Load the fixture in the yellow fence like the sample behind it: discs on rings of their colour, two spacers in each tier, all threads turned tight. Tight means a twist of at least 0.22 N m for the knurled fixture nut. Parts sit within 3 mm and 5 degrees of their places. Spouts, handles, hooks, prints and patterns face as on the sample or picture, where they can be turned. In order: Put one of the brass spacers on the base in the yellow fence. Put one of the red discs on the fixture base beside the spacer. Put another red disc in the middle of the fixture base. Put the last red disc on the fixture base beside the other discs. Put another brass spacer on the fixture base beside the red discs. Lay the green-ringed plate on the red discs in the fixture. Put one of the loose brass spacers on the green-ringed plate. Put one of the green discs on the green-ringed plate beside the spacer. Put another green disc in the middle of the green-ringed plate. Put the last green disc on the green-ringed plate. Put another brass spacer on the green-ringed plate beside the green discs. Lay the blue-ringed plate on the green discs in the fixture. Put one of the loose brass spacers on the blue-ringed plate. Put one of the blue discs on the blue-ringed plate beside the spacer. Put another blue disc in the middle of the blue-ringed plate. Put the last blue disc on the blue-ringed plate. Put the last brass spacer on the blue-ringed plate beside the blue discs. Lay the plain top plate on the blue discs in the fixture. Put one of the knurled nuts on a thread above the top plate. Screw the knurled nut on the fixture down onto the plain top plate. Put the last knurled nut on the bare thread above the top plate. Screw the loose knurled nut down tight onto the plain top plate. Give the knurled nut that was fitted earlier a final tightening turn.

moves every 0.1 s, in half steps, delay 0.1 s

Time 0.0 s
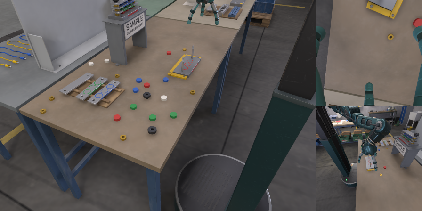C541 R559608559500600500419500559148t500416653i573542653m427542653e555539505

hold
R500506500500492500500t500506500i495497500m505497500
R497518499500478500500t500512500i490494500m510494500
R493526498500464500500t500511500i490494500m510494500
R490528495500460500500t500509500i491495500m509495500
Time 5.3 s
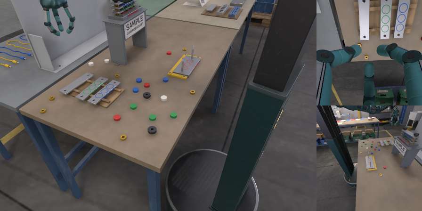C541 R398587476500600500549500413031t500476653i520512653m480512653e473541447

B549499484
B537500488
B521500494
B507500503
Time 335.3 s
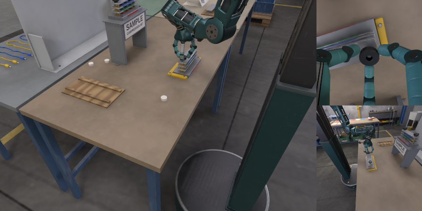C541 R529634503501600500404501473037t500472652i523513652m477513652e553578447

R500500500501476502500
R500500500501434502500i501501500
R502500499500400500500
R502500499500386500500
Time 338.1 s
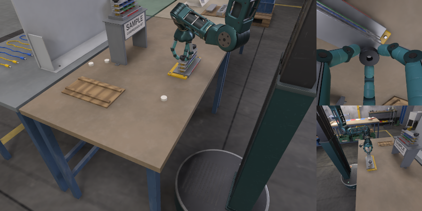C541 R529635503500600500465500406036t500473652i522513652m477513652e563580435

R500500500501398502500t500502500i500500501m501499500
R501498502503432501500t500504500i497498501m504498500
R503500501502474499500
R502502499500530500500t500501500i498499500m502499500
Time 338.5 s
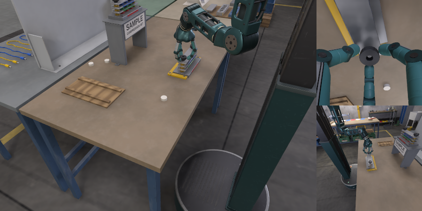C541 R529634503500600500531500405036t500474652i523513652m477513652e568580430

R499502498500574500500t500507497i490494495m510494496
R500500500500602500500t500511496i486492493m514492493
R500498500500612500500t500513495i485491493m515491493
R498498501500616500500t500513495i485492493m515491493
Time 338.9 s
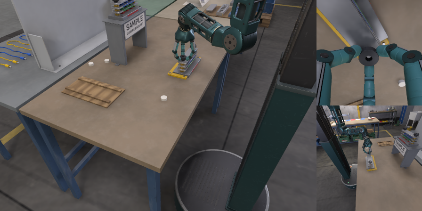C541 R529635503500600500491500400029t500476652i519511652m481511652e566580432

R498498501500616500500t500512495i486492493
R501498502500616500500t500511495i487492493m513492493
R501498502500614500500t500510496i489493494m512493494
R501498502499584498500t500504499i495497498m505497498
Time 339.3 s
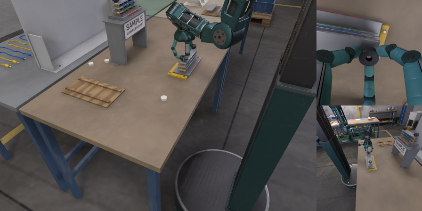C541 R529635503499600500421500439028t500477652i519511652m481511652e558579441

R501498502499540498500t500499500i499500500m501500500
R500498500498512501500t500499500i501500500m499500500
Rt500498500i501500500m499501500
Rt500498500i501501500m498501500
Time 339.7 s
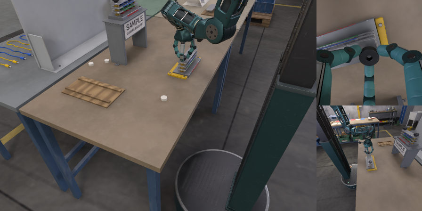C541 R529635503501600501404501473031t500475652i521512652m480512652e554578447

Rt500496500i503502500m497502500
Rt500495500i505503500m494503500
Ri505503500
hold
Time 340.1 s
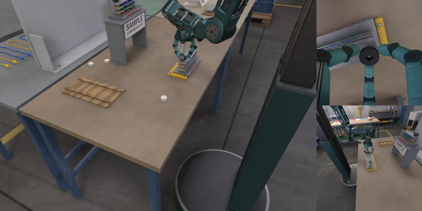C541 R529634503500600500404500473039t500472652i523513652m476514652e554578447

R502500499500486500500t500499500
R500500500500446500500
R500500500500406500500
R499500498500388500500
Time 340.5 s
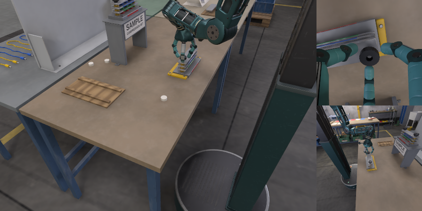C541 R529635503500600500409500459045t500469652i527515652m473516652e555578445

R501500497502386499500i499500500m501499500
R502500499503386501500t500504499i495497498m506497498
R503500501501386502500t500499500i499500500m501500500
R501500502500390500500t500504499i495497498m505497498
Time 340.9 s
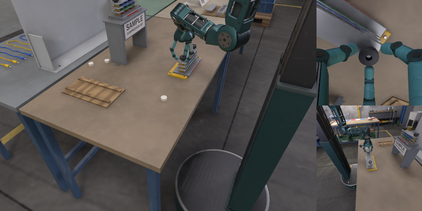C541 R529635503500600500467500406043t500470652i526515652m474515652e564580435

R501500502502400499500t500502501i499500501m501499501
R501498502503436501500t500503501i497498501m503498501
R502498499501480502500t500503501m502499501
R500500500500536500500t500505500i496498500m503498500
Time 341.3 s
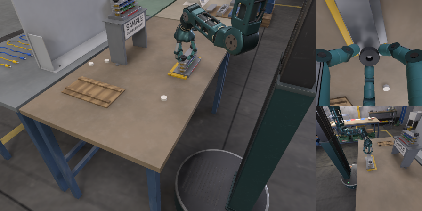C541 R529635503500600500532500405037t500473652i523513652m477513652e568580429

R499502498500578500500t500506498i493496497m507496497
R500500500500604500500t500501500i499499500m501500500
R500500500500612500500t500506497i493496497m507496497
R499500503500614500500t500511496i489493495m512493495
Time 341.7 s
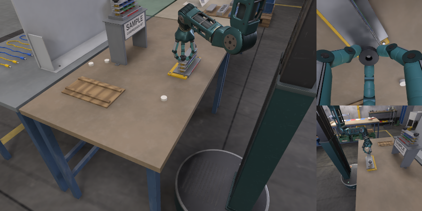C541 R529635503500600500488500401030t500476652i520511652m480512652e566580432

R498500501500616500500t500512495i487492494m514492493
R498498501500616500500
R499498503499612498500t500509497i490494496m511493495
R501498502499580498500t500504498i496498498m505497498
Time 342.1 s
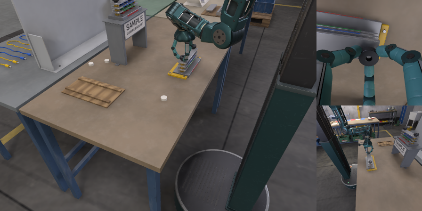C541 R529635503499600501420500441028t500477652i519511652m481511652e558579442

Rt500499500i501500500m499500500
R500500500498472501500m499501500
R500500500498420501500t500498500i501501500m498501500
R502500499500392500500t500498500i501501500m498501500
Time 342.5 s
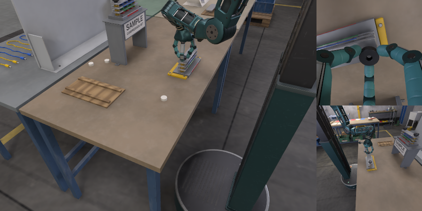C541 R529635503500600500406500465031t500476652i521512652m480512652e554578446

R502500499501384502500t500499500
R500500500501384502500t500498500i502501499m498501500
R500500500500386500500t500497500i503502500m497502500
R500500500500390500500
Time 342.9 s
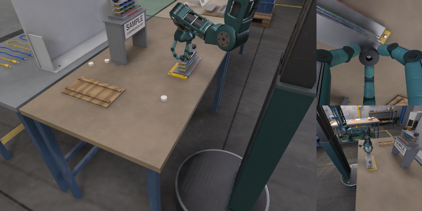C541 R529635503500600499459499409035t500474652i522513652m478513652e563580436

R502500499501392502500t500500501i501501501m500500501
R501500502503420501500t500504500i497498500m503498500
R501498502503460501500t500505500i496498500m504498500
R500500500500514500500t500505500i496498500m504497500
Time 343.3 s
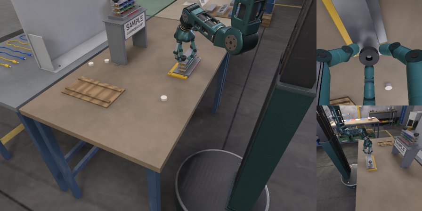C541 R529635503500600500529500404038t500473653i524514652m476514653e568580430

R501502497500564500500t500504499i496498499m505497499
R499502498500596500500t500509496i489494495m511493495
R500500500500610500500t500512495i486492493m514492493
R500500500500614500500t500510496i489494495m511494495
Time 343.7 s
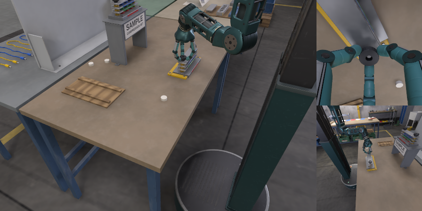C541 R529635503500600500496500400030t500476652i520511652m480511652e566580431

R500498500500616500500
R500498500500616500500
R500498500500616500500i491494495m510494495
R500498500499596498500t500505498i495497498m506497498
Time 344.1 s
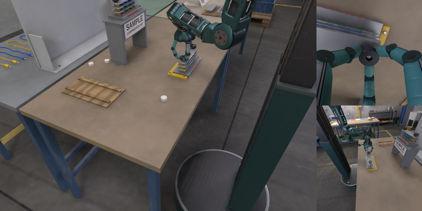C541 R529635503499600500425500434028t500477652i519511652m481511652e559579440

R500498500499554498500t500501500i499500500m501500500
Rt500499500i501500500m499500500
Rt500498500i501501500m499501500
R500500500t500498500i501501500m498501500
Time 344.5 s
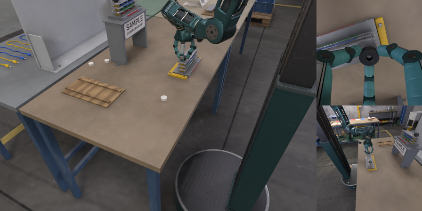C541 R529635503500600501404501473031t500476653i521512652m480512652e554578447

Rt500497500i502501500m498501500
Rt500495500i505503500m495503500
Rt500495500
Ri504502500
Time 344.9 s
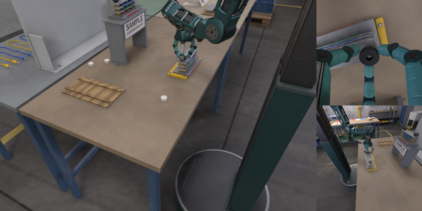C541 R529635503500600500404501473037t500473653i523513652m477513653e554578447

R500500500500496500500m498501500
R500500500500460500500
R500500500498416501500
R501500497500390500500
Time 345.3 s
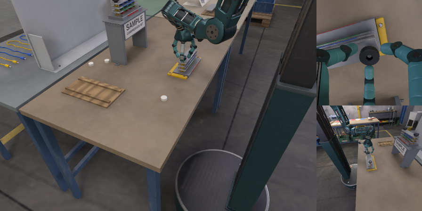C541 R529635503500600500407500463045t500469653i526515652m473515653e554578446

R502498499500386500500t500502500i499499500m501499500
R502498499501386502500t500503499i497498499m504498499
R502500499501386502500t500501500i499500500m501499500
R502502499503388501500
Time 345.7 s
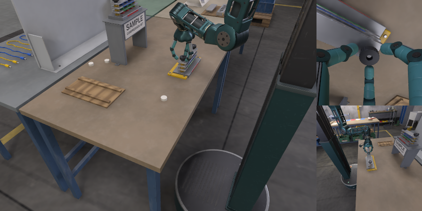C541 R529635503500600499461499408043t500471652i526515652m474515652e563580436

R500500500502394499500t500500501m500500501
R501498502502424499500t500505500i497498500m504498500
R501498502503464501500
R500500500501520502500t500506500m505497500
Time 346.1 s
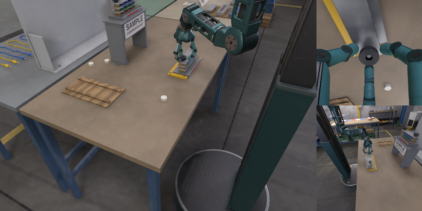C541 R529635503501600500530500405040t500472653i525514652m476514653e568580430

R500502500498568501500i497498501
R500502500500598500500t500501500i497498501
R500500500499610498500t500505498i495497498m506496497
R500500500500614500500t500510496i490494495m512493494
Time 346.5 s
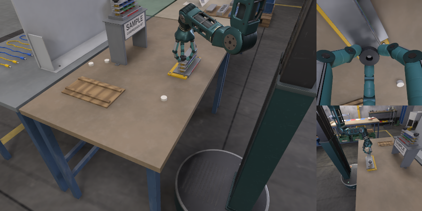C541 R529635503500600500494500400032t500476653i521512653m479512653e566580432

R498498501500616500500
R500498500500616500500t500508497i494496497m509495496
R500498500500616500500t500507497i495497497m508495496
R501498502499592498500t500503499i497498499m504498499
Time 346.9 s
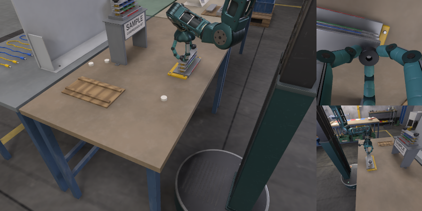C541 R529635503499600500423500436029t500477653i519511652m481511652e558579441

R500498500499548498500t500500501i499500500m501500500
R500498500500490500500t500499500i501500500m499500500
R500498500498434501500t500498500m499501500
R502500499498398501500t500498499i501501499m498501499
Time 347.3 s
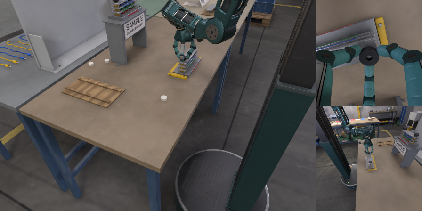C541 R529635503500600501405500468031t500476653i521512652m480512653e554578446

R502500499500386500500t500497500i502501500m497502500
R502500499502384499500t500497500i503502500m496502500
R500500500502386499500t500497500i502501500
R499500498501388502500i502501500
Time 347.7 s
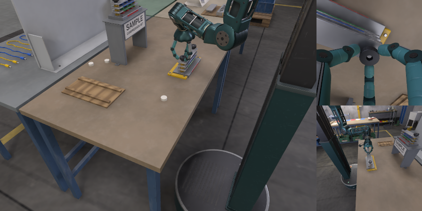C541 R529635503500600499454500411037t500473653i523513652m477513652e562580437

R502500499501392502500
R503500501503408501500t500506500i497499501m504498500
R501500502502448499500t500506500
R500500500500496500500t500506500m504497500
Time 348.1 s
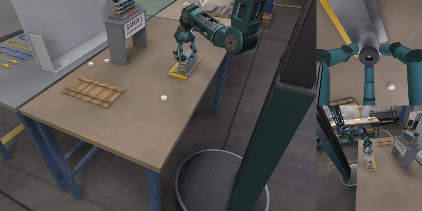C541 R529635503500600500526500403039t500472653i524514652m476514653e568580429

R500500500498550501500t500502499i498499499m502499499
R499500498500588500500t500506497i494496497m507496497
R500500500500608500500t500509496i490494495m510494495
R500500500500614500500t500510496i489494495m511494495
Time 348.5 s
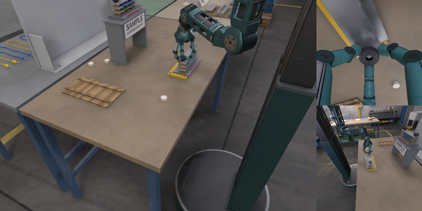C541 R529635503500600500502500400031t500476652i521512652m480512652e567580431

R500500500500614500500t500512495i487493494m513492494
R500498500499616498500t500512495
R500498500499616498500
R500498500500606500500t500508497i491495496m509494496
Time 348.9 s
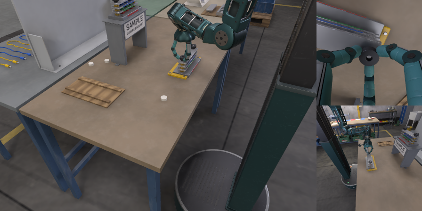C541 R529635503500600500429500430028t500478652i519511651m481511651e559579440

R500498500500566500500t500502499i497498499m503498499
R500498500500526500500t500499500i501500500m499500500
Rt500498500i501501500m499501500
Rt500498500i501501500m498501500
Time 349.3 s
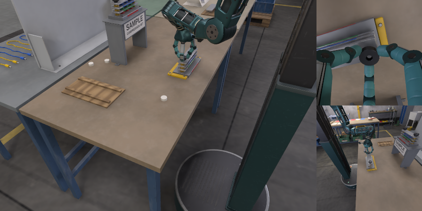C541 R529635503500600501404500473030t500476652i520512652m480511652e554578447

Rt500498500i502501500m498501500
Rt500495500i504503500m495503500
Rt500495500i505503500
Rt500496500m496502500
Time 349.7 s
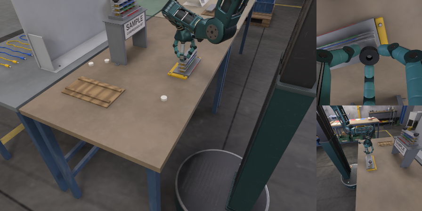C541 R529635503500600501404500473036t500473652i523513652m477513652e554578447

R500500500500490500500t500498500
R500502500500450500500
R499502498500410500500m499501500
R501500497500390500500
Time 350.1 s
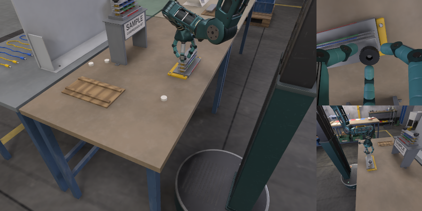C541 R529635503500600500408500460044t500469652i526515652m474515652e555578445

R502498499500386500500t500501500i499499500m501499500
R502498499500386500500t500503499i497499499m503498499
R502500499502386499500t500507498i492495497m509495497
R500500500503390501500t500501500i499499500m501499500
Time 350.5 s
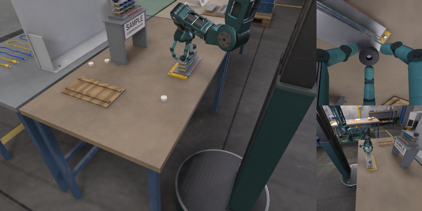C541 R529635503500600499465499406043t500470652i526515652m474515652e563580435

R501500502503398501500t500505499i494497499m506497499
R501498502503432501500t500501501i501501502m499500502
R501500502500474500500t500502501i499499502m501499502
R500500500500530500500t500502501i503502501m497502501
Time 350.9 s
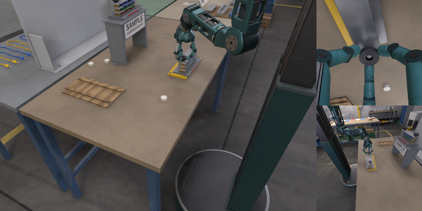C541 R529635503500600500531500405032t500475651i521512651m479512651e568580429

R500502500500576500500t500504499i495497498m506497498
R500500500500602500500t500513494i483490491m518490491
R500500500500612500500t500521490i474485485m527485485
R500498500500614500500t500519491i477487487m523487486
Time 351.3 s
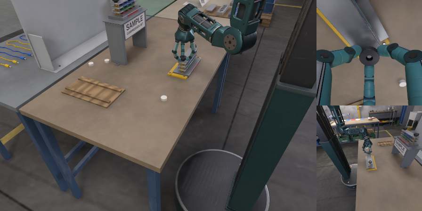C541 R529635503500600500490500400029t500477652i520512651m481511651e566580432

R500498500500616500500t500517492i479488489m521488488
R500498500500616500500t500516493i481489490m520488489
R500498500500614500500t500514494i483490492m518490491
R500498500499584498500t500506498i492495497m508495497
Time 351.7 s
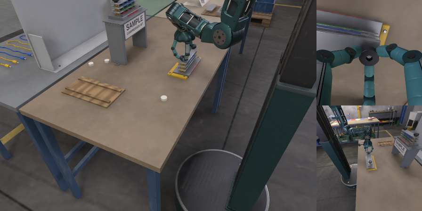C541 R529635503499600501421500439027t500478651i519511651m481511651e558579441

R500498500497540499500t500499500i500500499m501500500
R500498500498478501500i500500499m499500500
R500500500500424500500t500499499i501500499m499501499
R501500497500394500500t500498500i501501500m498501500
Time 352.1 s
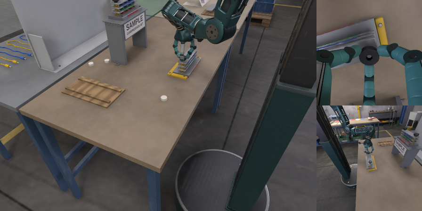C541 R529635503500600500406500466031t500476652i521512651m480511652e554578446

R501500497500386500500t500500499i499500500m499500500
R502500499500384500500t500498500i501501500m498501500
R500500500500384500500t500499500i501500500
R500500500501388502500
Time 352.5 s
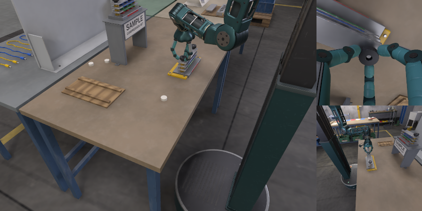C541 R529635503500600499457499410033t500475651i521512651m479512652e562580436

R502500499503392501500t500499500i501501500m499501500
R503500501503416501500t500503501i498499501m502499501
R501498502503456501500
R501500502500508500500i498499501m503498501
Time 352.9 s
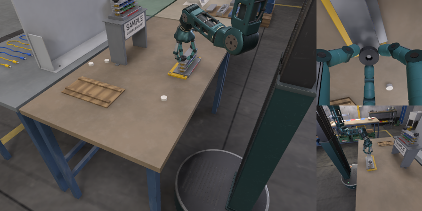C541 R529635503500600500528500404036t500474652i522513651m477513652e568580429

R500502500500560500500t500501500i499499500m502499500
R499502498500594500500t500506498i493496498m507496497
R500500500500608500500t500509497i490494496m511494495
R500500500500614500500t500509496i490494495m510494495
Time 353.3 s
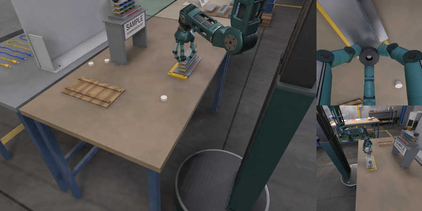C541 R529635503500600500498500400031t500476652i520512652m480512652e567580431

R500498500500616500500
R500498500500616500500
R500498500500616500500m511494495
R500498500499598498500t500505498i494497497m506496497
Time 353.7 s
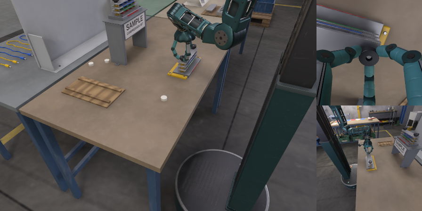C541 R529635503499600500426500433028t500477652i519511651m481511652e559579440

R501498502499558498500t500501500i499499500m501499500
Rt500499500i501500500m499500500
Rt500498500i501500500m498501500
R500500500498500501500t500498500i501501500m498501500
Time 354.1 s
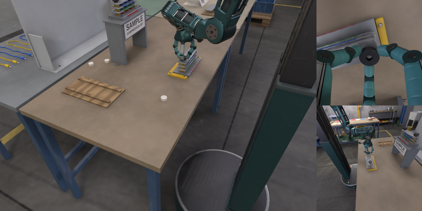C541 R529635503501600501404501473031t500476652i521512652m480512652e554578447

R500500500t500497500i501501500m498501500
Rt500495500i505503500m495503500
Rt500495500
hold
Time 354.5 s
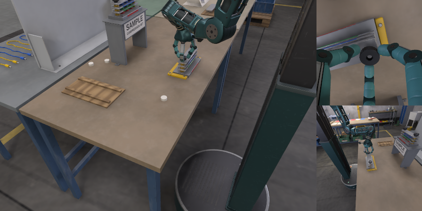C541 R529635503500600500404500473037t500473652i523513652m477513652e553578447

Rt500498500i502501500m498501500
R499500498500482500500
R499500498500442500500
R500500500500404500500
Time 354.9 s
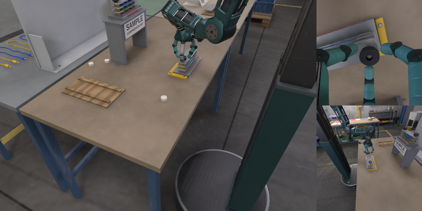C541 R529635503500600500405500469045t500469652i526515652m474515652e554578447

R502500499500388500500
R502500499501386502500
R502500499501386502500t500504499i495497498m506497498
R500498500503386501500t500499500i500500501m501500500
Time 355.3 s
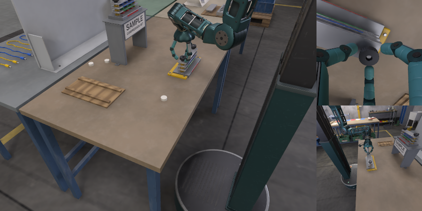C541 R529635503500600499450499414045t500469652i527515652m473515652e562580437

R500500500502390499500t500504499i494497498m506497498
R501500502502402499500t500501501i500500501m500500501
R501500502503440501500t500503501i497498501m502499501
R501498502501486502500t500503501i498499501m502499501
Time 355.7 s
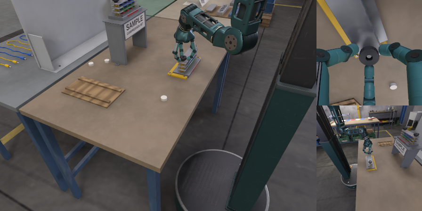C541 R529635503501600500524500403037t500472652i523513651m478513651e567580430

R500500500498540501500t500505500i497498500
R500500500498582501500t500505498i495497498m505497498
R500500500500604500500t500502500i499499500m501500500
R500500500502612499500t500504499i495497499m504498499
